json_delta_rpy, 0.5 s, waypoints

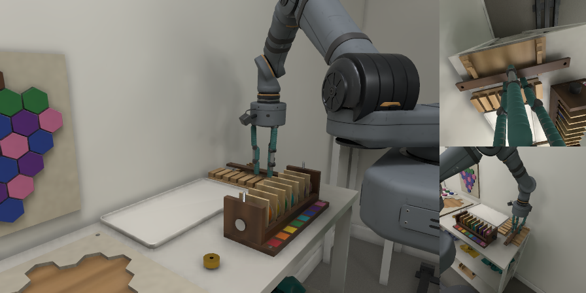R 495 -158 30, 1 0 -100, -86 -51 0, 35. Base. Camera 53 609 308, 61 -76 -23, -78 -63 0

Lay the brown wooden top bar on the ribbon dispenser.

{"arm": {"position": {"x": -44.5, "y": 57.2, "z": 88.6}, "rotation": {"roll": 0.2, "pitch": 0.4, "yaw": 30.0}, "grip": 0.20}}
